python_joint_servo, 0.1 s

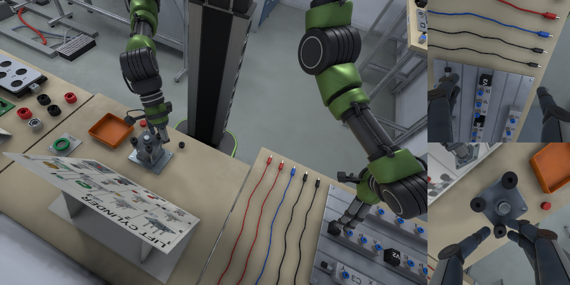R joints -29 0 95 17 -62 152, 448 10 126, -4 -5 -100, -59 -80 6, 27, tips 0 -23 146, 12 21 146, -12 21 147. L joints 41 32 51 -27 -113 -45, 442 594 139, 0 0 -100, -100 0 0, 126, tips 0 75 145, 12 -74 147, -12 -74 147. Torso joints 845. Base. Camera 807 267 726, -56 -12 -82, -35 93 10
right.servo_j([-0.502, -0.007, 1.665, 0.289, -1.082, 2.650])
right.gripper.move(0.027)
right.move_thumb(0.000, -0.023, 0.146)
right.move_index(0.012, 0.021, 0.146)
right.move_middle(-0.012, 0.021, 0.147)
left.servo_j([0.712, 0.567, 0.889, -0.474, -1.978, -0.785])
left.gripper.move(0.126)
left.move_thumb(0.000, 0.075, 0.145)
left.move_index(0.012, -0.074, 0.147)
left.move_middle(-0.012, -0.074, 0.147)
torso.move(0.845)
base.move(0.000, 0.000, 0.000)

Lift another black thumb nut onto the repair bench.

right.servo_j([-0.504, -0.008, 1.666, 0.289, -1.081, 2.650])
right.gripper.move(0.025)
right.move_thumb(0.000, -0.020, 0.146)
right.move_index(0.012, 0.019, 0.146)
right.move_middle(-0.012, 0.018, 0.147)
